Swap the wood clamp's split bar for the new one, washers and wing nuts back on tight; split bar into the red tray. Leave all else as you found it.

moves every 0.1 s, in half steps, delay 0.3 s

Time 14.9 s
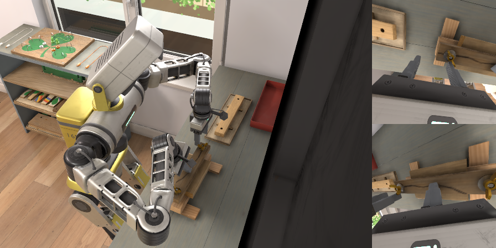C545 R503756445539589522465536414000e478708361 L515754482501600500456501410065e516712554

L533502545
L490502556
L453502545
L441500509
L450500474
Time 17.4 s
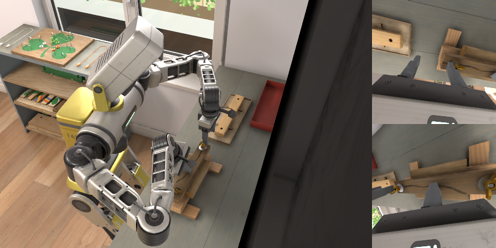C545 R503756445539589522464537414000e478708361 L521753487501600500456500410065e515711556

L540502456
L563500478
L547502494
hold
hold
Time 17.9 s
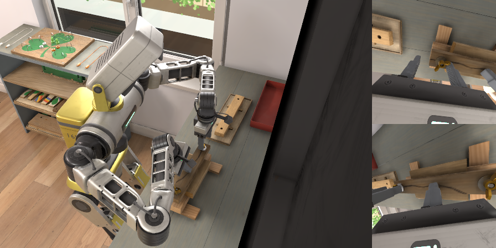C545 R503756445539589522465537414000e478708361 L521753478500600501456501410065e519712549

hold
hold
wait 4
L488502494500498500492
L473504485500498500485
L468504481
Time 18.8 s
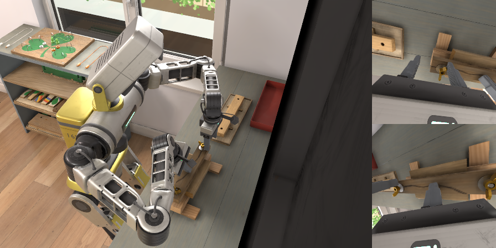C545 R503756445539589522465537414000e478708361 L524753477500600500456500410065e520712548

L470502484
L483502493499498503500
hold
hold
L502502499500500500460
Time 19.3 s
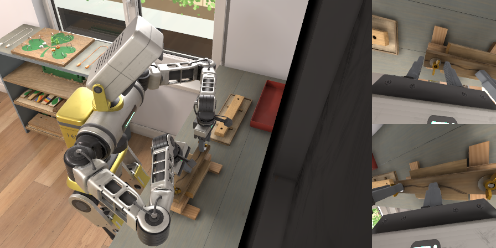C545 R503756445539589522465537414000e478708361 L517754474501600500457500410050e521713545

L502502499500500500460
L503500501500500500460
L503500501500500500485
hold
hold
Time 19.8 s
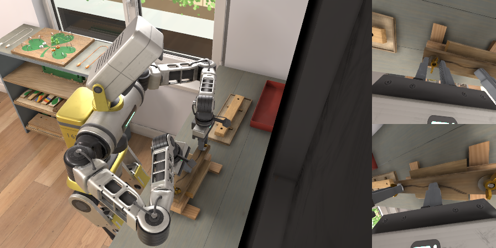C545 R503756445539589522465537414000e478708361 L517754474500600500457500410015e521713544

L503492501
L504482499e503482498
L508472494e507468495
R499528498 L516470489e508462487
R499520498 L540482470e513476469
R498506497 L565500453e517492457
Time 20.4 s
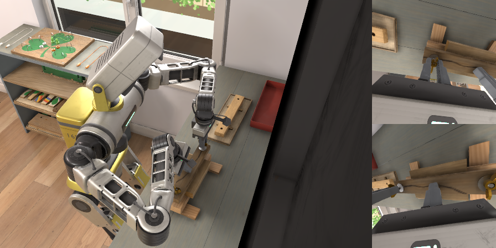C545 R503756445539589522465537414000e478708361 L517752474500600500457500410015e521711544

R494480492496500508500 L577514442
R490454482494500512525 L577522442
R484454463490500517500 L562548452
R476474444485500525534 L547578465
R471486437483500531500 L529590478
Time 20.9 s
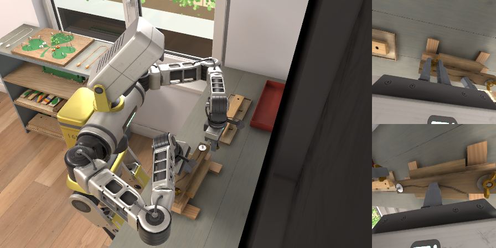C545 R502755444536591520463534413000e478706361 L530749464499600500457500410015e525706535

R470492436483500531514 L515590487
R473494443485500527500 L505582494
R477496453487500524505e485482489 L503568498
R485496467490500517500e491484494 L502550499
R491498480494500509500e494494495 L500536500
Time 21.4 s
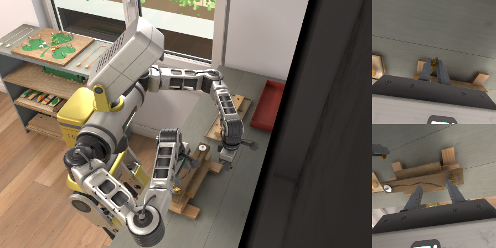C545 R496747430514599508458513410060e473699355 L541768455500600500457500410015e526715526

R496500491498500504500e497504495 L500522500
Re500502500 L500514500
L498508501
L498502501500500500523
L500502500
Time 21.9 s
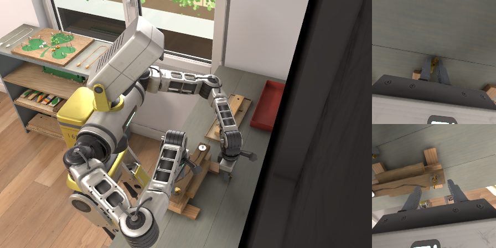C545 R492746422500600500457500410065e470697353 L541780455500600500457500410015e525720525

hold
hold
hold
hold
hold
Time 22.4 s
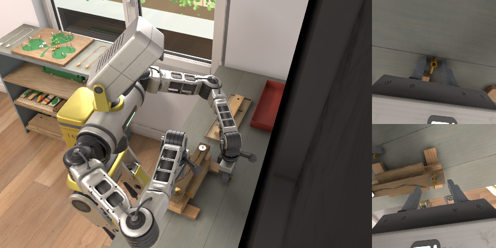C545 R492746422500600500457500410065e470697353 L541782455500600500457500410038e525721525

hold
L498498501
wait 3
R497506492 L500490500
R491512484 L500476500
R489526481 L496454498
R490538482498500501500 L493434497
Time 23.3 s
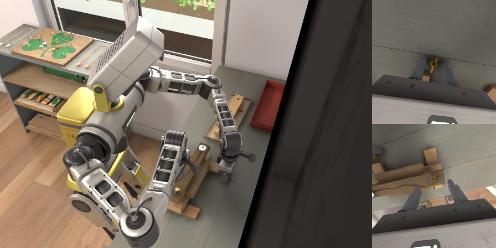C545 R492746422500600500457500410065e470697353 L541781455500600500457500410038e525721525

R495536489 L489416498
R498526497 L481406496498500501495
R498514501 L462412494493500500500
L443426491483500497483
L424452489475500495500
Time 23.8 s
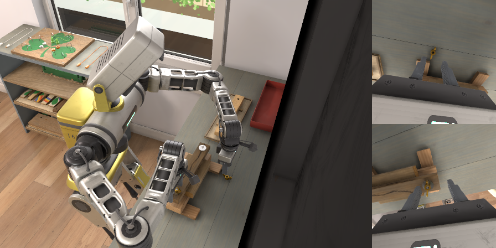C545 R490754418499600500457500410065e467701350 L539764455500600499457500410038e526714526

L414476489468500496489
L412492488466502497500
L414500489466502497493
L427508489471500496500
L444520493479500498500
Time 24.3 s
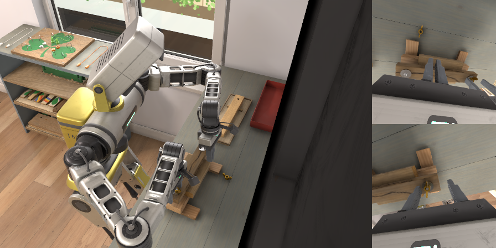C545 R489755418500600500457500410065e467702350 L520749452504597478457482412007e525710533

L467534498487500499500
L488544501
L497540502
L498528501
L499528503
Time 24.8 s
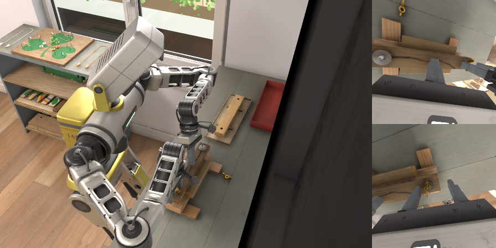C545 R489755418500600500457500410065e467702350 L505754450507591458456465417000e521718541

hold
hold
hold
R472498498
R447498490
R463500465
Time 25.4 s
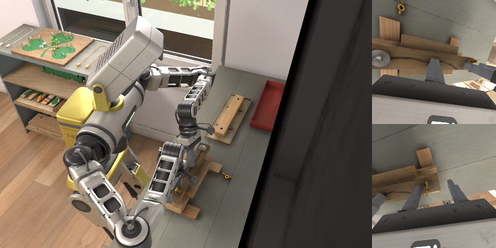C545 R489755418500600500457500410065e467702350 L505756450508590456455464418000e520720542

R497500446500500500500
R536500451
R564500473
R560500510
R535500544
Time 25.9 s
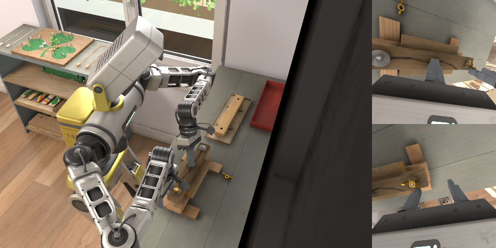C545 R482755412500600500457500410066e458702344 L505756450508590456455464418000e520720542

R493500553e545492530
R456500545
R439500513
R445500477
R486500451
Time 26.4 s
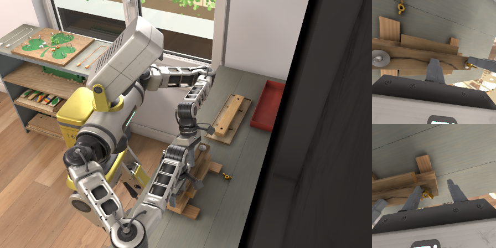C545 R491754415500600499457499410064e465702349 L505756450508590456455464418000e520720542

R526500443
R557500466
R566500501
R541500535
R504500555
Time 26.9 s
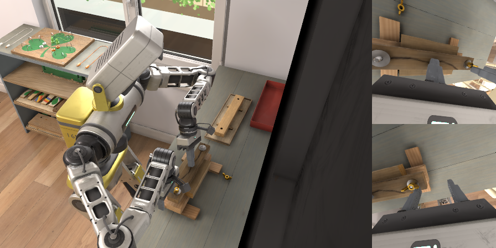C545 R484754410500600500457500410066e456702343 L505756450508590456455464418000e520720543

R467500547
R439502525
R443502488
R471500454e445494463
R513500445e450492469
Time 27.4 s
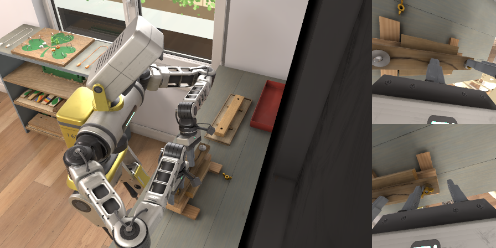C545 R489754417500600499457499410065e466702349 L505756450507590456455464418000e520720542

R550500456
R564500490
R556500525
R515500550
R475500556
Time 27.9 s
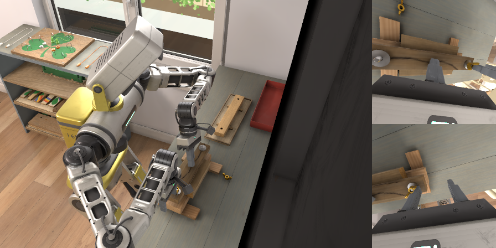C545 R486754409500600500457500410065e456702343 L505756450508590456455464418000e520720543

R448500531
R437500497
R462500463
R500502444
R540502453
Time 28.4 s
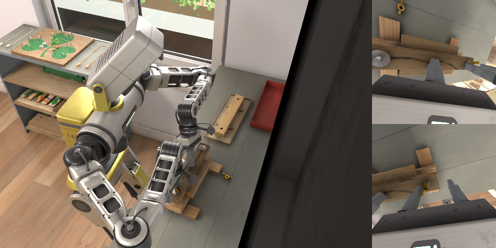C545 R487754418500600499457500410065e466702349 L505756450507590456455464418000e520720542

R565500477
R559500515
R530502547e557494533
R486502553e541492528
R451500541
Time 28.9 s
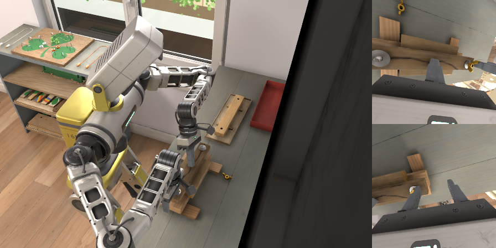C545 R489754409500600500457500410065e458702344 L505756450508590456455464418000e520720543

R440500508
R451500471
R489500449
R530502445
R557502470
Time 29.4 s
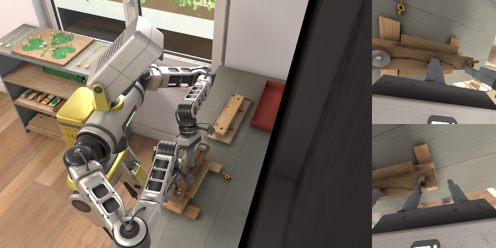C545 R484754418501600499457500410065e465701348 L505756450508590456455464418000e520720542

R566500503
R538500537
R500500556
R465500544
R442500521
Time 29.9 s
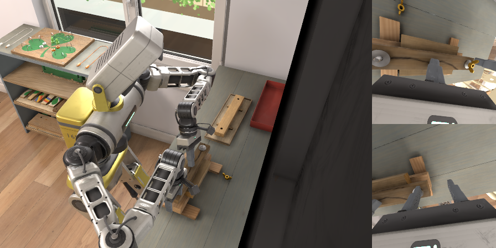C545 R491754410500600500457500410065e460702345 L505756450508590457455464418000e520720542

R457500505
R486502500e496492498
hold
hold
hold
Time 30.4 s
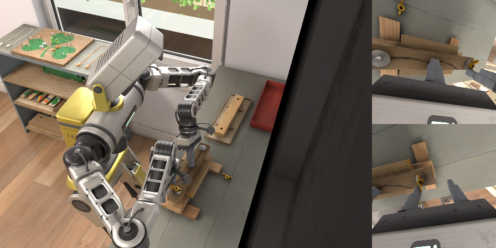C545 R483753418501600500457500410065e465702349 L505756450508590456455464418000e520720542

hold
R519500506500500500492
R536502514501500502485
R540502516
R535502515
R523502509
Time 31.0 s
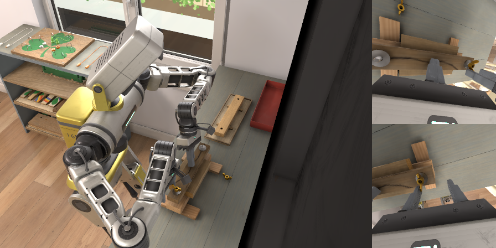C545 R484753419500600500457500410057e466701349 L505756450508590456455464418000e520720543

hold
hold
R502500499500500500460
R503500501500500500460
R503500501500500500470
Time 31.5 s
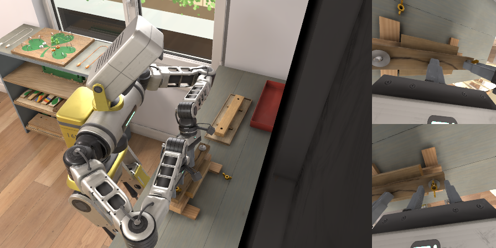C545 R491754422499600500457500410050e470701353 L505756450508590456455464418000e520720542

hold
hold
hold
R502492499
R502482499
R506472498
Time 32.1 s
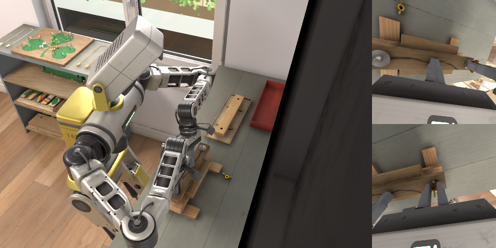C545 R491754422500600500457500410015e470701353 L505756450508590456455464418000e520720542

R519468496
R550480488 L501518502
R578500480 L501506502
R593514477 L503480508507500503500
R592524478 L508454519511500502519
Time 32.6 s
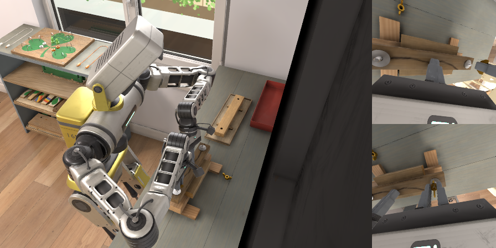C545 R494747421500600500457500410015e471698353 L505756450508590457455464418000e520720542

R575550482 L521456537521500502500e510450500
R557576485 L529474556531500506532
R536590489 L532486563535500508500
R519592496 L532492563533502506510
R509582499 L529494556532502504500
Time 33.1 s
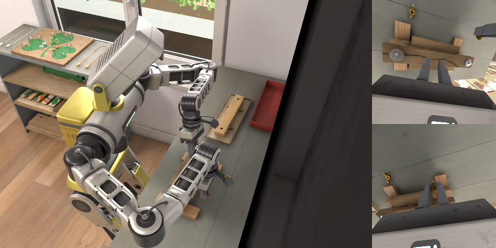C545 R517755415499600500457500410015e475702357 L508749457505595469456474414032e522714542

R504566499 L523494547527500503504
R502548499 L515496533518500502500
R500536500 L509500520511500502500
R500524500 L506500508
R498516501 L502500503502500499500
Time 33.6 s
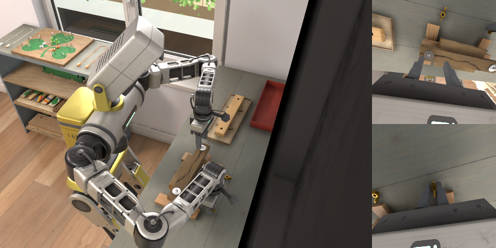C545 R521777414499600500457500410015e476712359 L515746472500600496457497410048e522707544

L500500500
R500502500500500500523
hold
hold
hold
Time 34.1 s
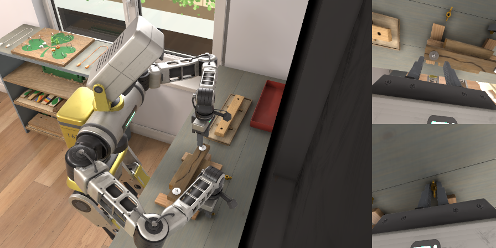C545 R521781414500600500457500410015e476715360 L516746473500600500457500410048e522706544

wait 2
R500490500e501488497 L500508500
R500476500 L500516500500500500497
R498454501 L499526503
R496434505 L499534503
R495416511 L501538502
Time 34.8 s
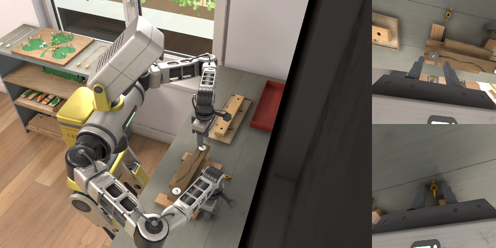C545 R521780414500600500457500410038e476714360 L516746473500600500457500410048e522706544

R489406515500502500503 L500534500
R471408518 L500526500
R449420518500500500505 L500518500
R426444517 L500510500
R411468515501500502503
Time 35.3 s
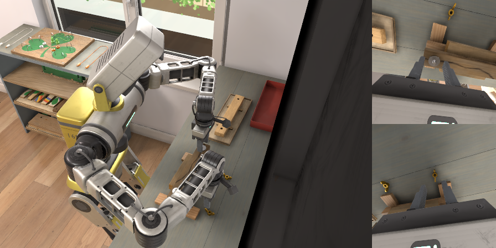C545 R520761416500600500456500410039e476705359 L516755474500600500457500410045e521711545

R413484511
R426490509e485486489
R449494506
R469498504
R485500503
